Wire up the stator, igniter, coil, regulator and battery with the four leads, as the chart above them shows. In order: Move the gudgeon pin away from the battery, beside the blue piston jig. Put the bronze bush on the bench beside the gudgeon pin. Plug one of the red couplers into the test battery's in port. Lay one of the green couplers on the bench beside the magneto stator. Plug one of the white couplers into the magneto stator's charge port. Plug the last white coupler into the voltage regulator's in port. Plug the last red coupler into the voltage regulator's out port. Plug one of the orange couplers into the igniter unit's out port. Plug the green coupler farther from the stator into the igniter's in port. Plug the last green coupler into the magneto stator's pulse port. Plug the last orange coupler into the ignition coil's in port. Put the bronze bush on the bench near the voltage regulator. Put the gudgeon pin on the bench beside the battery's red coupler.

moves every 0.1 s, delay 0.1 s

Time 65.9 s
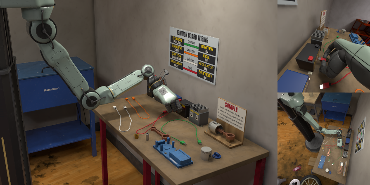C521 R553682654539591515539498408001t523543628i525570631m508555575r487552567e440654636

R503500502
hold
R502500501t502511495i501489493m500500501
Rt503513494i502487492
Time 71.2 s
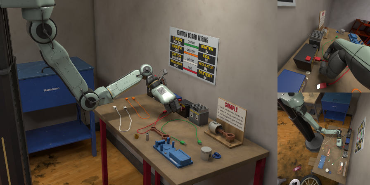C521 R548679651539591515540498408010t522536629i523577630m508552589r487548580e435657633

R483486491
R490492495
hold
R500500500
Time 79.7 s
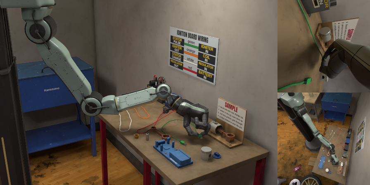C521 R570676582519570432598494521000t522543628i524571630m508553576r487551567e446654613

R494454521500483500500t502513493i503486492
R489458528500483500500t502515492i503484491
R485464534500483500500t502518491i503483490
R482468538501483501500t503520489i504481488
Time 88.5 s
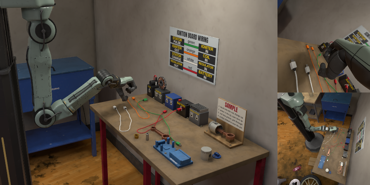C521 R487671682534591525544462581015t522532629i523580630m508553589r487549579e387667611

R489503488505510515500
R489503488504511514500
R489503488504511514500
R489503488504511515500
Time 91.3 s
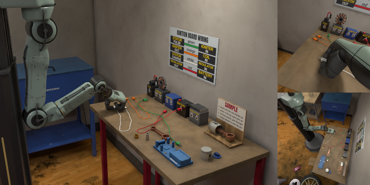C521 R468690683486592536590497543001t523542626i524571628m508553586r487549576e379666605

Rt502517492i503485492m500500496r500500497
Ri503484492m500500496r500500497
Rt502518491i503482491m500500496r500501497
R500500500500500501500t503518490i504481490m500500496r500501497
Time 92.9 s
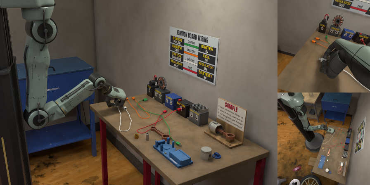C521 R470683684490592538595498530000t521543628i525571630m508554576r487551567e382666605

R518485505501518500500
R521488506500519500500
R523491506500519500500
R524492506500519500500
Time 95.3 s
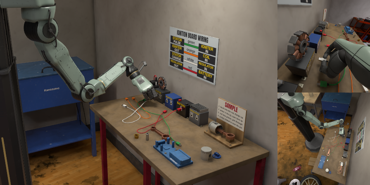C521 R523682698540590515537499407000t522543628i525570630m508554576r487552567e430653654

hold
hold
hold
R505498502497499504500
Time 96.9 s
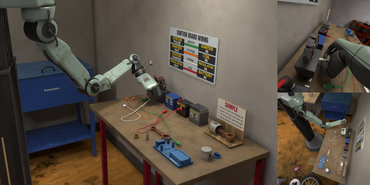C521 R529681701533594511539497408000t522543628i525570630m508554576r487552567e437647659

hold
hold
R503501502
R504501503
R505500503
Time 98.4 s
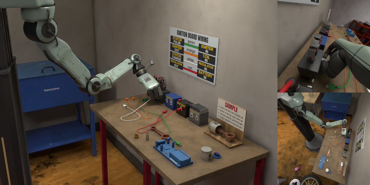C521 R530682702533594511539497408000t522543628i525571630m508554576r487552567e438645660

R501500501t499500500i500499500
R501500500t500499500i500501500
R500500500
R495502497t501499500i500501500
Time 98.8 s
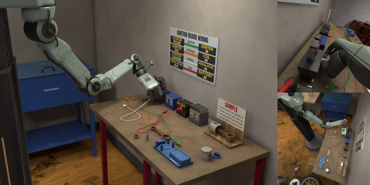C521 R531682702533594511539497408002t522542628i525572631m508554576r487552567e438646660

R490503494t501499500i500501500
R487504492t500497500i500503500
R488504492
R492503495m500499502r500499502
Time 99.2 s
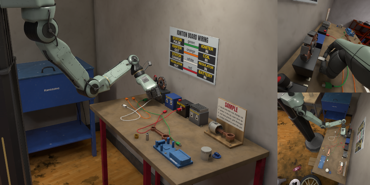C521 R526683699533594511539497408005t522540628i525574631m508554576r487552567e434650657

R497501498t500502501i499498500m500499514r500496513
Rt500505501i499495500
R500500500t500505500i500495500
R501499501t500504500i500495500
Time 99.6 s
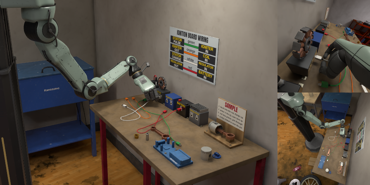C521 R525684698533594511539497408001t522542629i524572631m508552588r487548579e433650656

Rt500503500i501495500
R501500501i501495500
R502500501t500503500i501495500
R505500503t500501500i500500499
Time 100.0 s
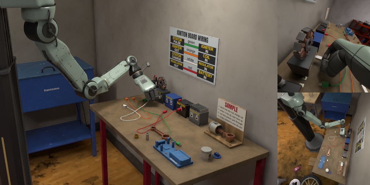C521 R525683699533594511539497408000t522545629i525567631m508553590r487548580e434650657

R507500505t501507496i501492495m500500498r500501498
R507500505t503515491i503485490m500499496r500500496
R508499506t505522487i505478486
R509498508m500500496r500500496
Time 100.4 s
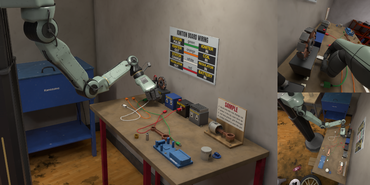C521 R527684699533594511539497408000t521548627i525566630m508552587r487548577e435648658

R508499508t505519488m500500496r500500497
Rm500500496r500500497
Rm500500496r500501497
Rm500500496r500501497
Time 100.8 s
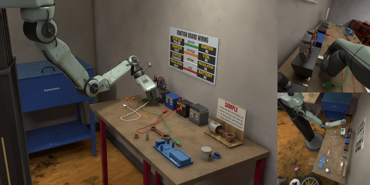C521 R527684700533594511538497408000t521549627i525566630m508552581r487549573e436648659

hold
R507499506t505518489m500500498r500500497
R504499503t504512493i503485492m500500501r500500501
R501500501t502499499i500498498m500500507r500499506
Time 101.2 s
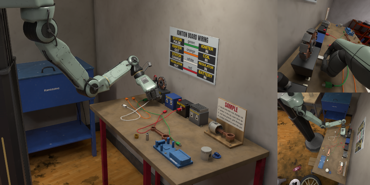C521 R527684700534594511538497408000t521549627i525566630m508552579r487549570e435648658

R501500500t501490501i499508500m499501509r500498508
R501499501t501496502i500503501m499501508r500499507
R498495499t501494502i499505501m500501505r500500504
R493492496t500494501i499505501r500501502
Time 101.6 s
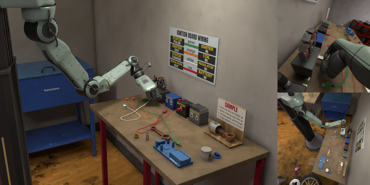C521 R527683700533594511539497408000t522542629i524571631m508553588r487548578e435649658

R486486492t500492501i499508500m500500501
R481481489t500494500
R480482489
R482485491
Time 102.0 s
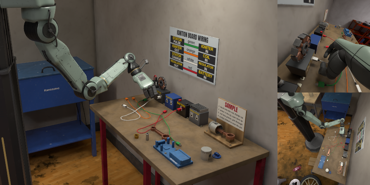C521 R521677696533594512539497408012t522535629i523578631m508553589r487548580e431652655

R490492494
hold
R500501500
hold
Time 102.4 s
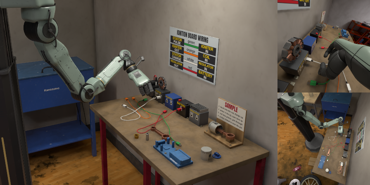C521 R517674694533594511539497408012t522534629i523579631m508553589r487548580e429653654

R498499501t500498500i500501500
R489495504503497495500
R477493509506493490500
R464499514507490489500
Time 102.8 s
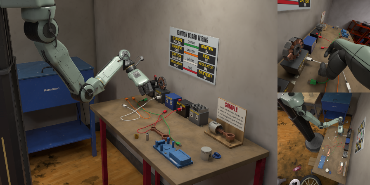C521 R512672697539590517544498410015t522533629i523580631m508553589r487548580e424656651

R460507517506488491500
R475514515503489495500
R493517511501492499500
R501512507
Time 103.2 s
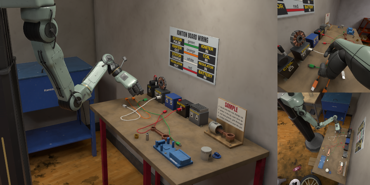C521 R501677704543586528557499418015t522532629i523580631m508553589r487548580e413661643

hold
hold
hold
R510506505497500502500t500502500i500498500
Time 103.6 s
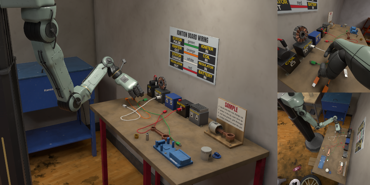C521 R502678704543586529557499418015t522532629i523580631m508553589r487548580e413661643

R520513510495500505500t500501499i500499499
R523516513495501506500t500505498i500495498m500500499r500500499
R521515512495501506500t500501500i500498500m500499500r500500501
R514511507i500499500r500500501
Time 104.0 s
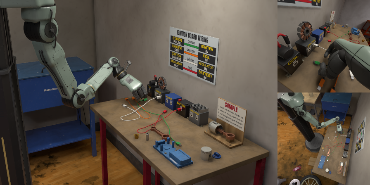C521 R509683708537590522557497418010t522535628i523577630m508553589r487548579e421657651

R506507503t501504499i501495499m500500499r500500498
R501504501t500500501i500499500m500501500r500500499
R500501500t500501500i500499500
Ri499502501m500500501r500500501
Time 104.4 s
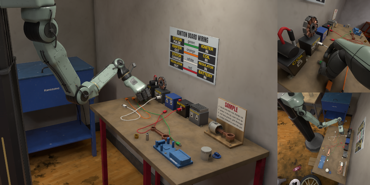C521 R512686710535591521557497418008t523537629i524575630m508553589r487548579e422656652

Rr500500501
hold
R500503500
R501506500
R500507500
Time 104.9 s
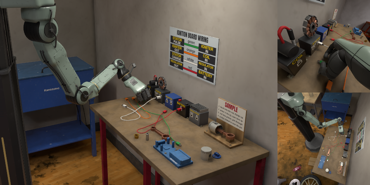C521 R512688710535591521557497418008t523537628i524576630m508552589r487548580e422656652

R500505501
R499504501
R499504501
hold
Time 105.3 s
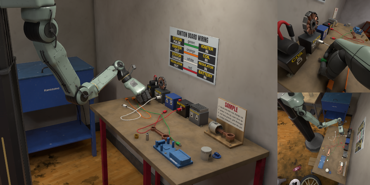C521 R512690710535591521557497418008t523537628i524576630m508552589r487548580e422656652

hold
hold
Rt499499501
hold
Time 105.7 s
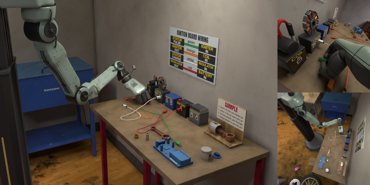C521 R512690710535591521557497418008t523537628i524576630m508552589r487548580e422656652

hold
Rt499503500i500497500
Rt500504500i501495500
hold
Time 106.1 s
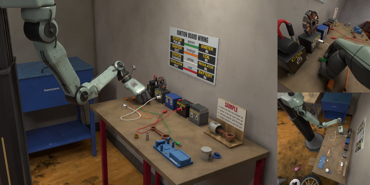C521 R512690710535591521557497418004t522539628i524573631m508552589r487548580e422656652

Rt500499500i500498500
Rt500505497i501493496m500500499r500500499
Rt502514493i503486492m500500496r500500496
Rt502520489i504481488
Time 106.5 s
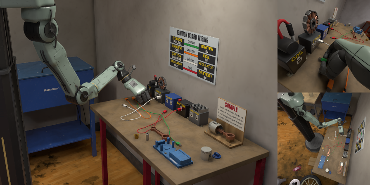C521 R512690710535591521557497418001t523541627i525570629m508552588r487548578e422656652

Rt502515493i503486492m500500496r500500496
Rt501509498i501487494m500500496r500500497
Rt501504501i500492497m500500496r500500497
Rm500500496r500501497
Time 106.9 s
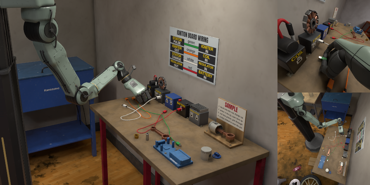C521 R512690710535591521557497418000t522544626i524569630m508552582r487548574e422656652

Rt501504499m500500496r500501497
Rt502507498i502490495r500501497
R500497500m500500497r500501497
R500492500
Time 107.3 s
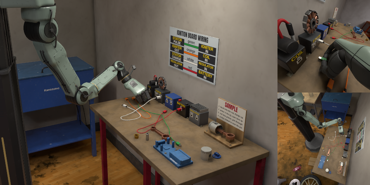C521 R512690710535591521557497418000t522544627i525568631m508552578r487550570e422656652

R499484498499501499500m500501498r500501498
R497476495499503496500
R501478492496506495500
R510490489491509496500t501508497i501489493m500501499r500501499
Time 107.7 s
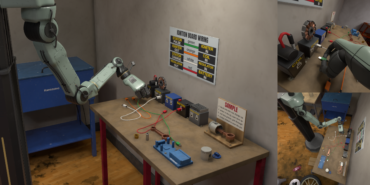C521 R512681707540590517553492415000t523544627i525568631m508553576r487551568e422656653

R516500494489509499500i501489494
R518506502489508503500t502507498i502490494
R513505506492505504500t502508498i502489494
R505502503496502502500
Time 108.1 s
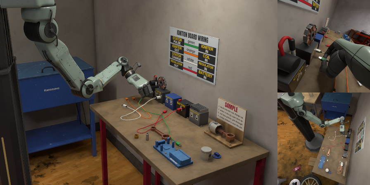C521 R519683707539592497543479412000t523544627i524568631m508554576r487552567e430648663

hold
Rt501507498i502490494
hold
Rt502507498
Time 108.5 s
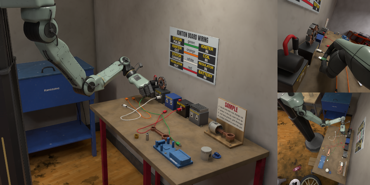C521 R519682706539592497543479412000t522544627i524568631m508554576r487552567e430648663

R495502504503498501500
R485504509508496502500
R481509511511495503500
R486515508511495503500
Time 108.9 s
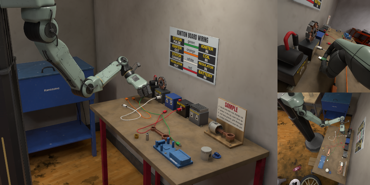C521 R513685710536593508548489413000t523544627i524568631m508554576r487552567e427651660

R493516504508496503500
R498511501
R500505500501499500500
hold
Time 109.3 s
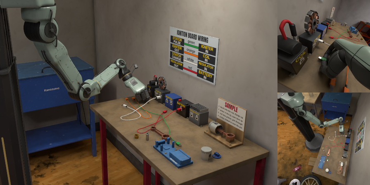C521 R512690712534593516551497414000t523544627i524568631m508554576r487552567e425653657

R499500500
hold
R500500500
Rt501504499i501495497
Rt500499500i500499500
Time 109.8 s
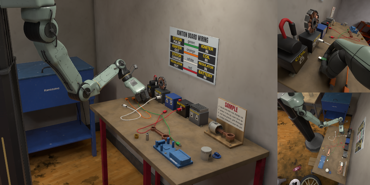C521 R511690712534593517551497414000t523544627i524568631m508554576r487552567e425653657

Ri500501500
Rt500499500
Ri500501499
Rt500499500
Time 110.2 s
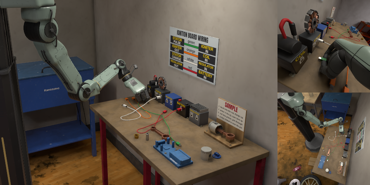C521 R511690712534593517551497414001t522542628i524570631m508554576r487552567e425653657

Rt500495500i499505499m500500501r500500501
Rt500489501i499511499m500499506r500498506
Rt500489502m500499507r500497508
Rt500495501i499505500m500500507r500497508
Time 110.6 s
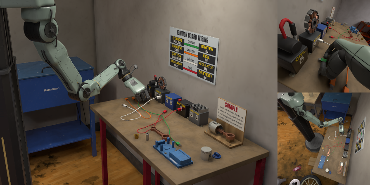C521 R511690712534593517551497414015t522533628i523580630m508553581r487550572e425653657

Rm500500507r500499506
Rt500501500m500499506r500500504
Rm500499505r500500503
hold
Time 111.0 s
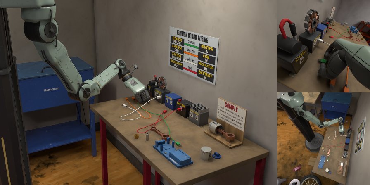C521 R511690712534593517551497414015t522532629i523580630m508552588r487548579e425653657

R500498500
R500493500
R498485499
R495478497
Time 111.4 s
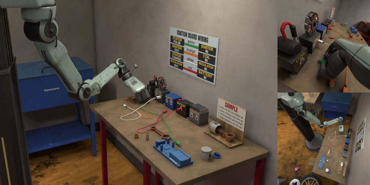C521 R511686712534593517551497414015t522532629i523580630m508552589r487548580e425653657

R495481497
R497491498
hold
hold
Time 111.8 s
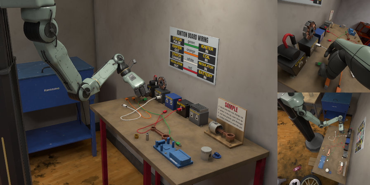C521 R510681711534593517551497414015t522532629i523580630m508552589r487548580e424653657

hold
R499498499501497498500
R498497496503494496500
R496496492504490494500
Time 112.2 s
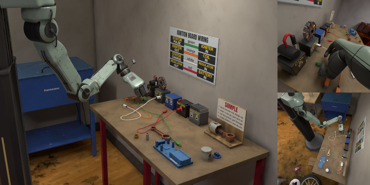C521 R509681710535591520555497417015t522532629i523580630m508552589r487548580e422655654

R495495490504486492500
R495494489504485490500
R495493488504485490500
R494494488504485490500
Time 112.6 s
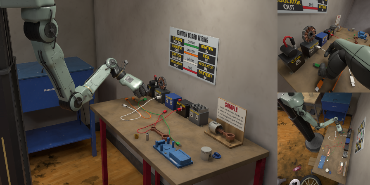C521 R507678706541585533571493430015t522532629i523580630m508552589r487548580e413663639

R494494488503485489500
R495494487501485489500
R495494487500484490500
R494494488500484490500
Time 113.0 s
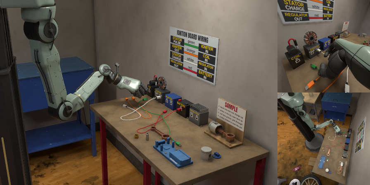C521 R505675701544578545584482449015t522532629i523580630m508552589r487548580e403667624

R494494487499484490500
R494495486497484491500
R494496486496484492500
R494497486495484493500
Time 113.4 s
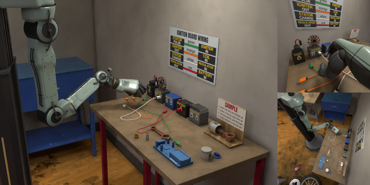C521 R502672696542574552591468473015t522532629i523580630m508552589r487548580e393667612

R494497486494484494500
R494498486493485496500
R494499486493486497500
R494500487493485498500
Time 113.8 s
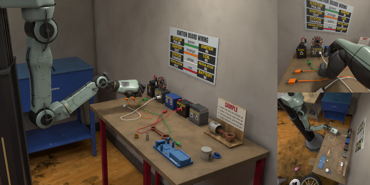C521 R499671690534577554592461498015t522532629i523580630m508552589r487548580e386667607

R495501487492485499500
R495502487491485501500
R494503488491485502500
R494503489491484503500
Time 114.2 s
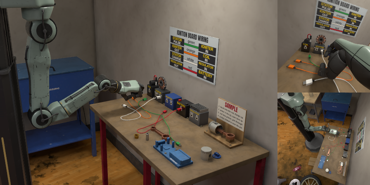C521 R495673683520585549589464527015t522532629i523580630m508552589r487548580e385667609

R494504489491483504500
R494505491491484505500
R494506494492484506500
R495506497493485507500
